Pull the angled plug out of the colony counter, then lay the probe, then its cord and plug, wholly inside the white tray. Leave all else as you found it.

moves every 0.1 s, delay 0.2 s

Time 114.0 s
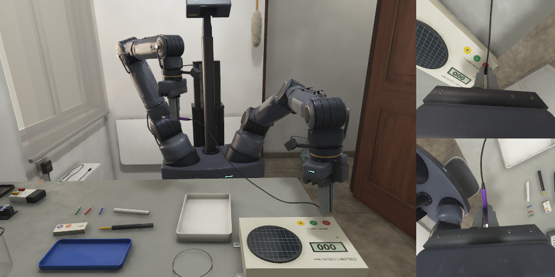C518 R470555472500600500461500408009e422498534 L566593387508599490579500561007e568538471

R500500501500503500500 L500444502495497501500
R500501500500507500500 L500429505493492502500
R501503497499512500500 L499434508492486503500
R503505494500515500500 L498438512492482504500
R504507492500517500500 L498440517493480505500
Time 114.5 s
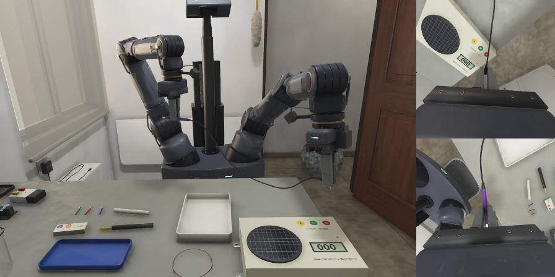C518 R470555471500600500452500412009e422498533 L566569388507598482572507569007e565531475

R505510488500518500500 L498448522494479506500
R506512486499519500500 L498453526494478507500
R507514484499520499500 L498461529495477507500
R507515483499521499500 L497467532496476508500
R507516480500522500500 L496475535497475509500
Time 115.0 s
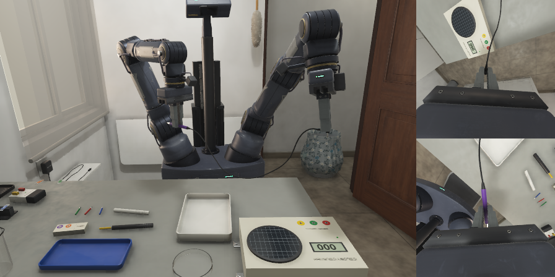C518 R473561464500600500426500433009e425497526 L565542399506596473539523589007e566516487

R508517480500521500500 L497483537499475509500
R509518479500522500500 L497491539502474509500e513483532
R509519477499523500500 L496496541505473509500
R509519477499523500500 L496499541507473509500
R509520477499523500500 L496499541508472508500
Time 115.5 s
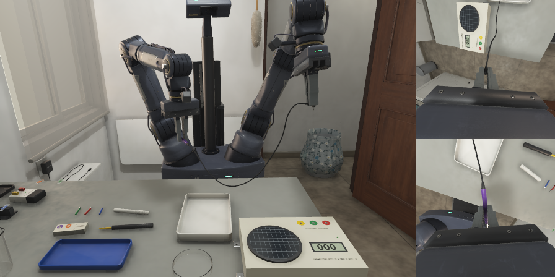C518 R478570453500600500405500467009e431498515 L563535418504597474491526596007e572505506

R509520477500523500500 L496499542509472507500
R509519477500523500500 L496499541510472505500
R509518478499522499500 L496499540510473504500
R508518479499522500500 L496499539509473504500
R507517481499521500500 L496499536506474503500
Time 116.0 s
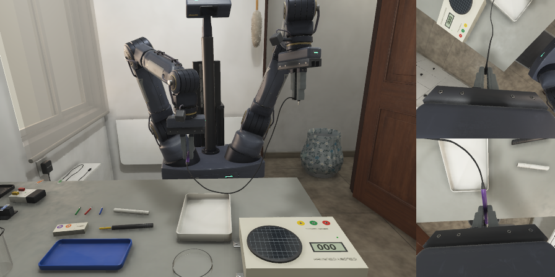C518 R483581441500600500400500508009e439501503 L560534438501599490444509582007e574500518

R507516482500521500500 L497499533505474502500
R506513484499520499500 L497499530504475501500
R506512485499519500500 L496500526503476501500
R504510488500518500500 L492503520502478501500
R504508490500518500500 L488507514502479500500
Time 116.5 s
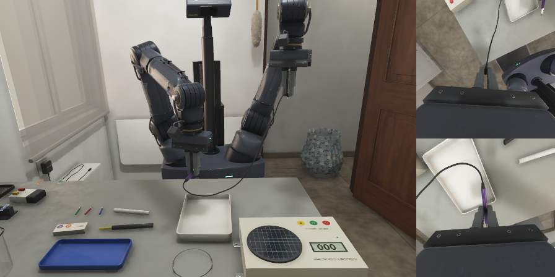C518 R486589432500600500410500543009e446504494 L558535454500600498413501550007e576498529

R502505494500516500500 L486508507501480500500
R501503497499513500500 L488507502500483500500
R501502499499508500500 L492504501500489500500
hold
R500499501500501500500
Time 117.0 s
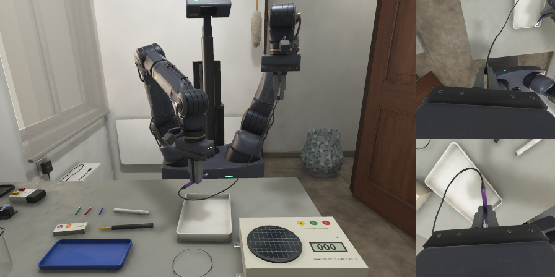C518 R488592428500600500424500565009e450506492 L553538458501600500402501520007e575498530

hold
L500499501
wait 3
R499499501
hold
R499500501
hold
hold
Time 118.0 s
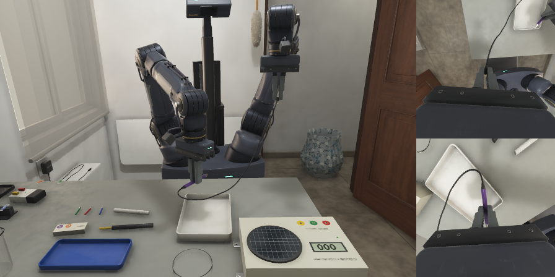C518 R488592428500600500424500565009e450506492 L552538458500600500402500520007e575498530

R501506499 L493501505500502500500
R502513497 L485503508500503500500
R503521495 L478505512500505500500
R503524494 L474506514500506501500
R504526493 L473506515500506501500
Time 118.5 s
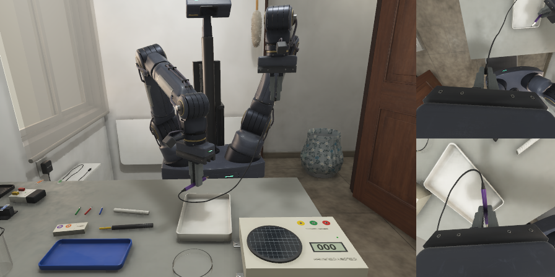C518 R488596427500600500424500565009e452507489 L549539459500600500403501522007e575497531

R504526493 L473506515500506500500
R503523495 L476506513500505500500
R501519498 L479505512500504500500
R500514500 L485503509500503500500
R500509501500500500513 L490501506500503500500
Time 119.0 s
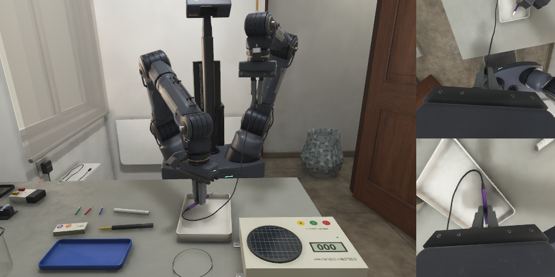C518 R490609424500600500424500565009e455512483 L536543466500600500405500532007e575497533

L496501503
hold
hold
hold
hold
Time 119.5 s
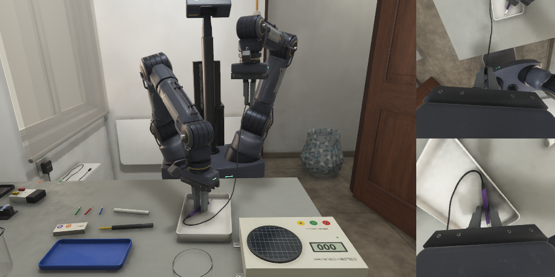C518 R490612424500600500424500566022e456513482 L532543467500600500406500535007e574497532

hold
R499498500
R499489501
R499477501
R494463501
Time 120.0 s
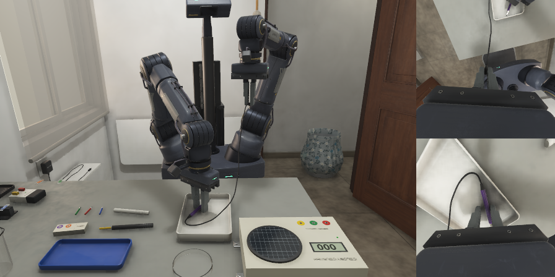C518 R490612424500600500424500565022e456513482 L532543467500600500406500535007e574497532

R485458501 L497500501500499500500
R466466501 L487502500500493500500
R449480501 L475505498500487500500
R439490501 L461509495500480500500
R439492501 L453511494500475500500
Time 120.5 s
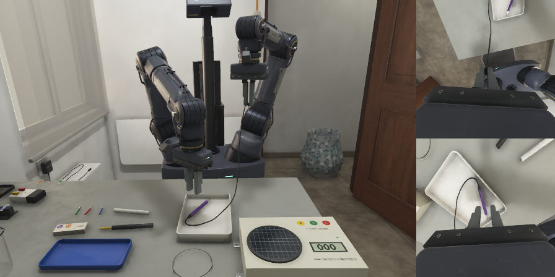C518 R480595424500600500424500565022e447507490 L529544467500600500404500529007e572497530

R438492501 L448512494500472500500
R438492501 L448512494499471501500
R438492501 L449512493499471501500
R440492501 L450512493499471501500
R440493501 L450512493500471501500
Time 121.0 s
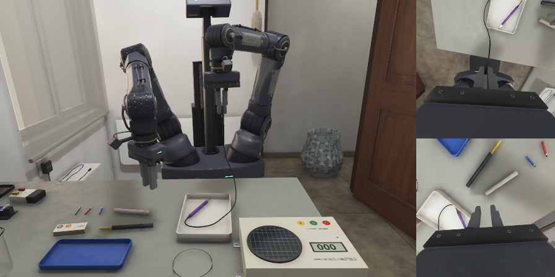C518 R448591423500600500424500565022e434505496 L504550463500600500402500483007e558498517

R438492501 L450512493500470501500
R438492501 L450512492499469501500
R439492501 L450512491499467501500
R442493501 L452512489498466502500
R446493501 L454512486498464504500
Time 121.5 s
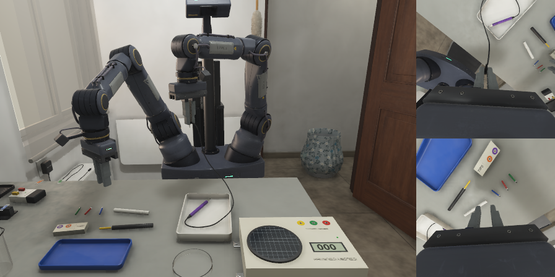C518 R416587422500600500424500565022e425507497 L478557458500600500424500435007e536503507

R458494501 L460511482497461506500
R470495501 L468510476496459509500
R485497501 L483508466494460511500
L498505458494463512500
R501498501 L510503453495469510500
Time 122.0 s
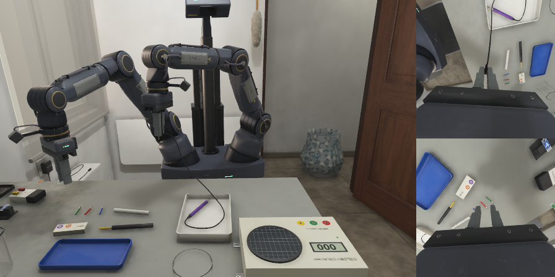C518 R393585422500600500424500565022e420511494 L457563448493599493483492402007e520510503

L515502451496474508500
L518504453497480506500
L521506456498483504500
L524510459498485503500
L525514461499486503500
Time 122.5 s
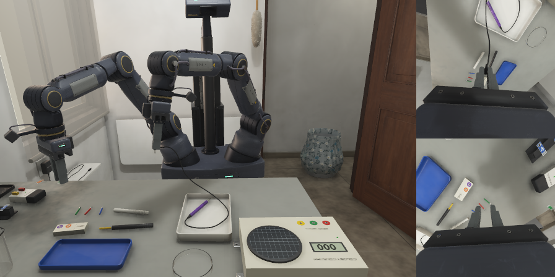C518 R393585422500600500424500565022e420511494 L463565423485597480532486406007e521515495

L526519466500487502500
L528524470500489501500
L528527477500491500500
L528529482501492500500
L526530487501493500500
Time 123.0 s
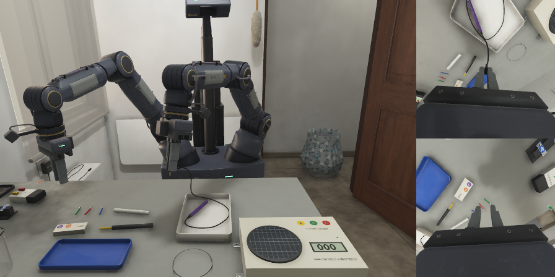C518 R393585422500600500424500565022e420511494 L476575405487596476553487416007e524522486

L524529490501495499500
L523527493502496499500
L522526495502496499500
L521526496502496499500e509507490
L519524497502497499500
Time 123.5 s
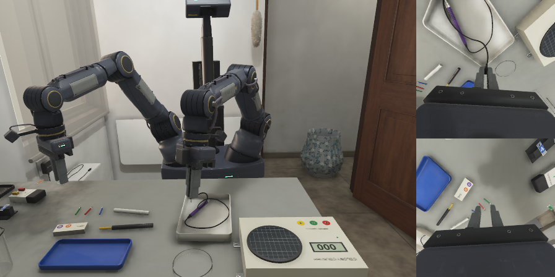C518 R393585422500600500424500565022e420511494 L489591399491597478561488422007e528524482

L517522498503497499500
L516520498503498499500
L514519499502498499500
L514517499502498499500
L511514499
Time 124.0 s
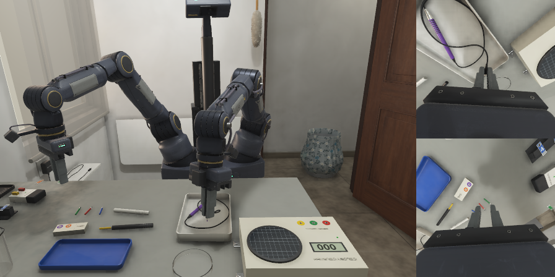C518 R393585422500600500424500565022e420511494 L498603397493598482565491424007e531528478

L509511499501499499500
L506506500
L503502501
hold
hold
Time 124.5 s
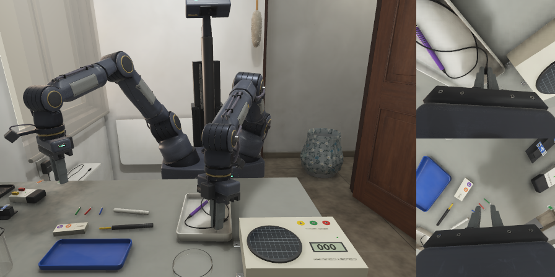C518 R393585422500600500424500565022e420511495 L502609397495599484566491426007e532530477

hold
hold
L501499501
R502499501 L502499501
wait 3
L501499501500500500513
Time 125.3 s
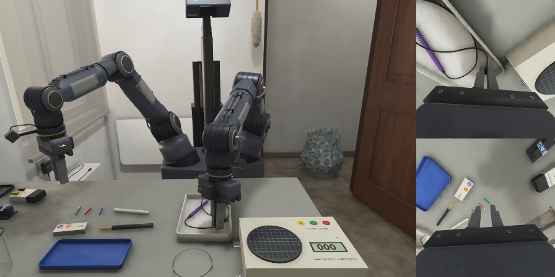C518 R393585422500600500424500566022e420511495 L502609397495599484566491426007e532530477

hold
hold
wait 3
L500498501
L501489502
L502478504
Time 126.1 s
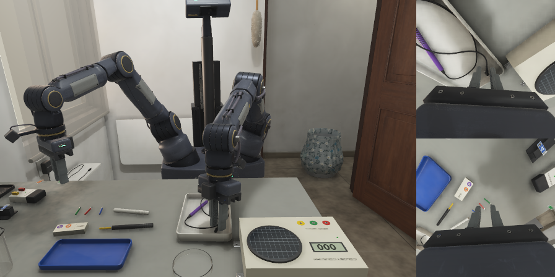C518 R393585422500600500424500566022e420511495 L502609397495599484566491426020e532530477

L502465505
L503455506
L503450507
L503452507
L502462506
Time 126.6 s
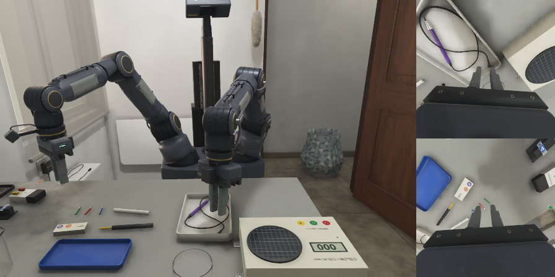C518 R393585422500600500424500566022e420511495 L503593399495599484566491426020e534523481

L502473505
L502485503
hold
hold
hold
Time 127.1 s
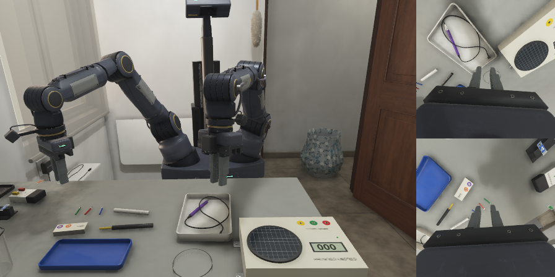C518 R393585422500600500424500565022e420511494 L503579401495599484566491426020e534521483

hold
hold
hold
hold
hold
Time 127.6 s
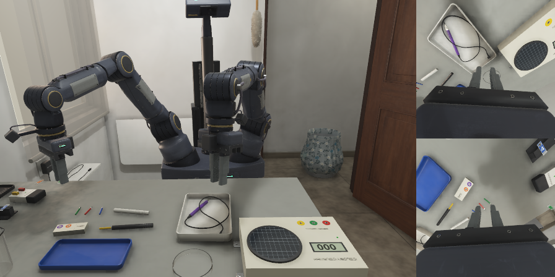C518 R393585422500600500424500565022e420511495 L503579401495599484566491426020e534521483

hold
hold
hold
hold
hold
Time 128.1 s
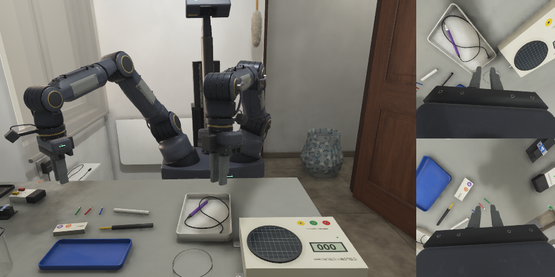C518 R393585422500600500424500565022e420511495 L503579401495599484566491426020e534521483

hold
hold
hold
hold
hold
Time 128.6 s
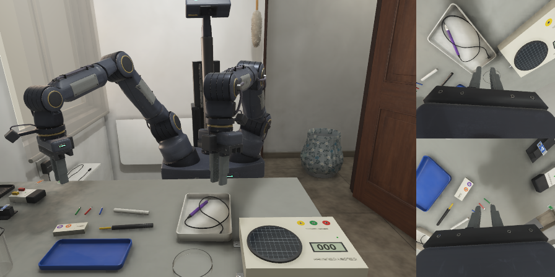C518 R393585422500600500424500565022e420511495 L503579401495599484566491426020e534521483

done
